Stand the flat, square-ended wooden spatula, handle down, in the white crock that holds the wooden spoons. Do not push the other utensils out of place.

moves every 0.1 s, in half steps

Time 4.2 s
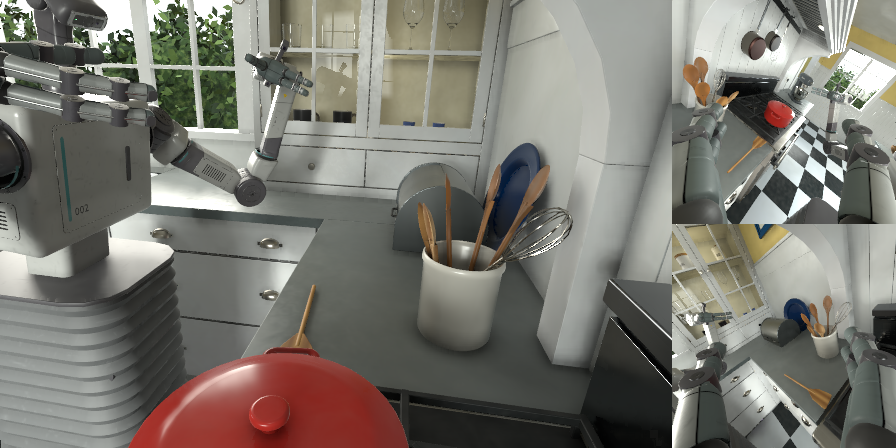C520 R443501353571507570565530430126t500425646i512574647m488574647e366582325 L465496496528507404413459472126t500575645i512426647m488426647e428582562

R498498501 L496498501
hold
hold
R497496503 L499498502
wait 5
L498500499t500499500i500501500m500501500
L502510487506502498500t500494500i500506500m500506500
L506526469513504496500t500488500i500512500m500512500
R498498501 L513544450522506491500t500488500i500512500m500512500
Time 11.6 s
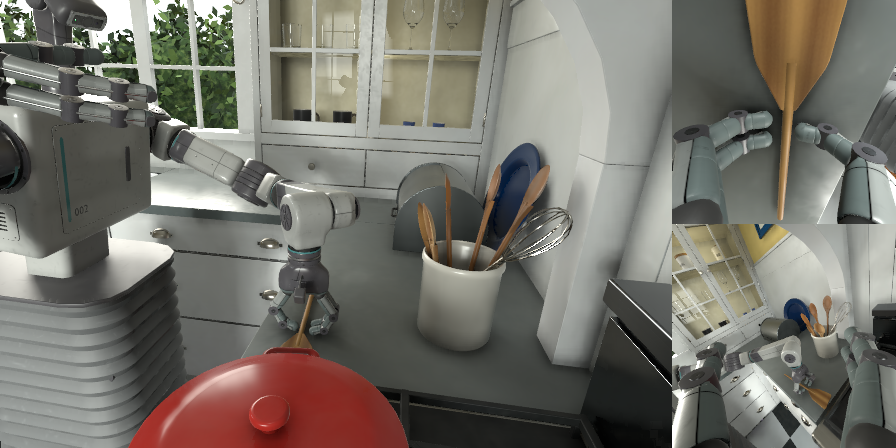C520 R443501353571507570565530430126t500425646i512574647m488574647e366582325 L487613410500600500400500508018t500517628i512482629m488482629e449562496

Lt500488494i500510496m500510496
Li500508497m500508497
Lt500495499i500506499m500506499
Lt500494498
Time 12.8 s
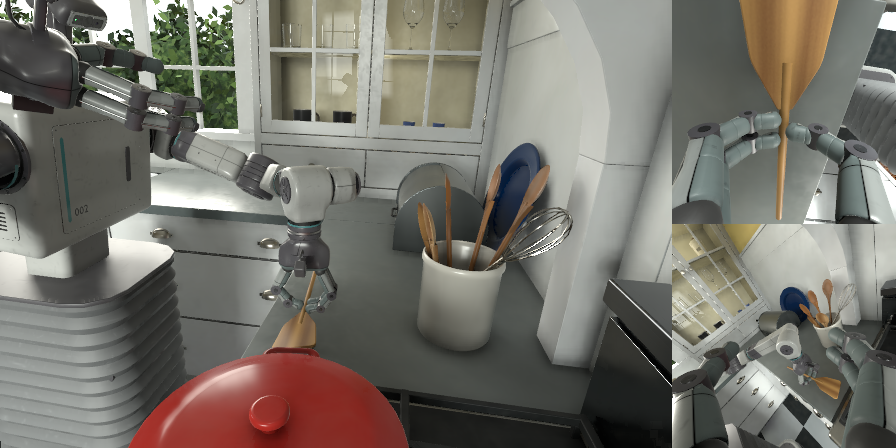C520 R454503365571518568556543429096t500441646i512555647m488555647e366575320 L487599411501600496400501507004t500510628i512489630m488489630e451558499

R553508568506506527500t500506500i500488500m500488500 L504394515489498499500
R553508568504506528500t500507500i500489500m500489500 L506386521487498498500e512472521
R551508567503506526500t500508500i500489500m500489500 L509388533480498497500t500489492i500510495m500510495e516472541
R551510568505508526500t500508500i500488500m500488500 L512390540472498498500e518470561
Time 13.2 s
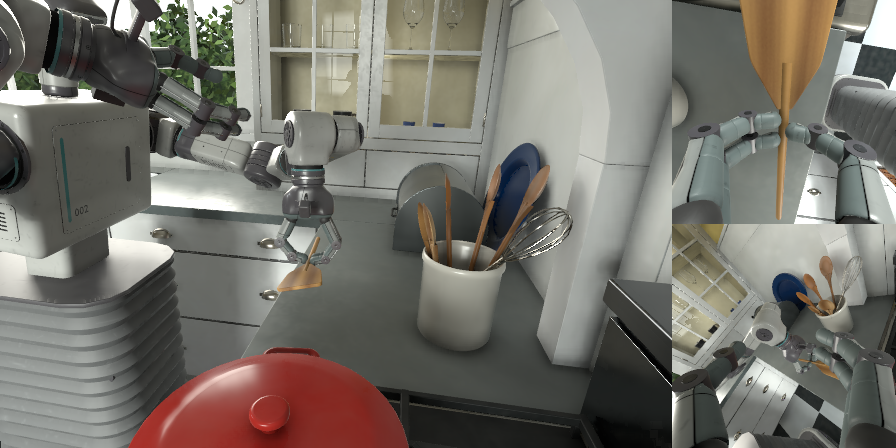C520 R466506378570530565543556429075t500449646i512541647m488541647e370561314 L489577415503599485400503505004t500510629i512489630m488489630e454552505

R552510570505506526500t500509500i500488500m500488500e566460506 L517400551467496495500
R552508570503506526500t500509500i500488500m500488500e582472518 L517412558463496494500
R552510570503506526500t500509500i500488500m500488500 L520422561461494495500
R548512571505506524500t500509500i500488500m500488500 L519430559461496495500
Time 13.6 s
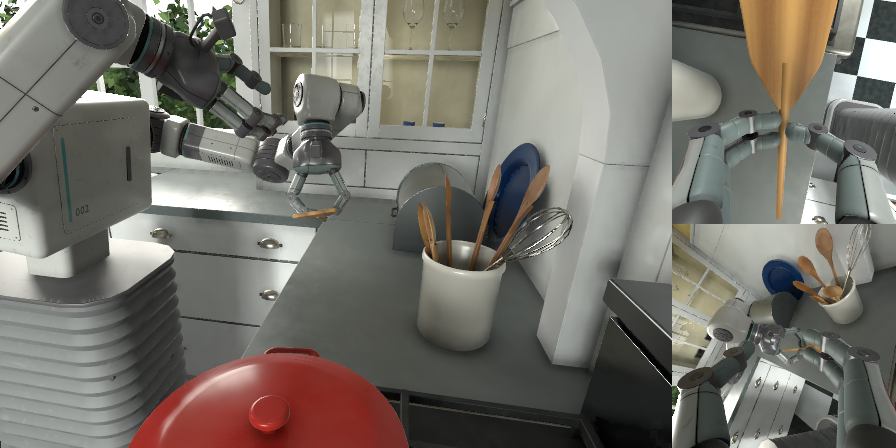C520 R476509391566540564530564429054t500459646i512529647m488529647e385554317 L493561425507593463400508501004t500510629i512489630m488489630e456552522

R544516573504504522500t500512500i500494500m500494500 L519432559459496495500
R540518572504504522500t500512500i500495500m500495500 L519436559461496495500
R534516565503504518500t500512500 L517446551465496495500
R527514557502504514500t500504499i500495499m500495499 L513454544470496496500
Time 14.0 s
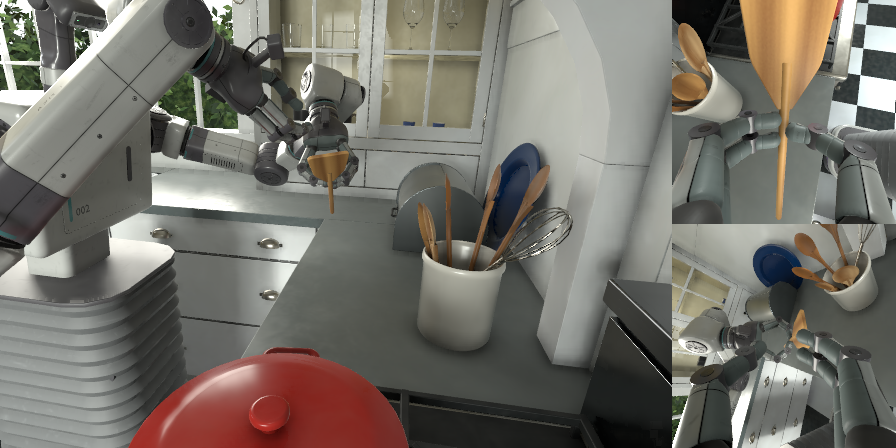C520 R485514406561548563517570430031t500473646i512521647m488521647e399551324 L498547436512577438401511495004t500510629i512489630m488489630e453557536

R519510542500502508500t500513496i500488497m500488497 L509466533479496498500
R510506528502502506500t500504500i500499500m500499500 L504474522485498498500
R504502513t500508498i500496499m500496499 L501486510
Rt500499501i500506501m500506501
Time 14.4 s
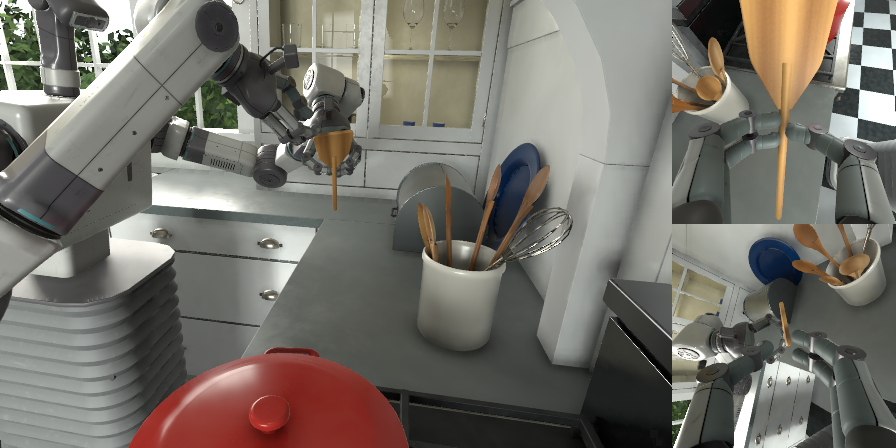C520 R488515412560550563513571431018t500481644i512516646m488516646e404550328 L499543440514571431401512493004t500510629i512489630m488489630e451560541

hold
Rt500497502
Lt500488491m500509496
hold
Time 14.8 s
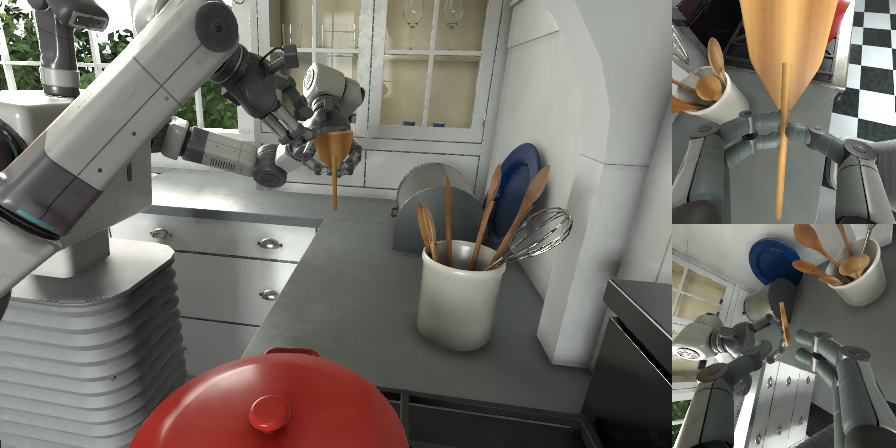C520 R488515411560550563513571431025t500478646i512520646m488520646e404551328 L499543440514571431401512493004t500510629i512489630m488489630e451560541

R496494501
R494494502 L496498499
hold
R497496503
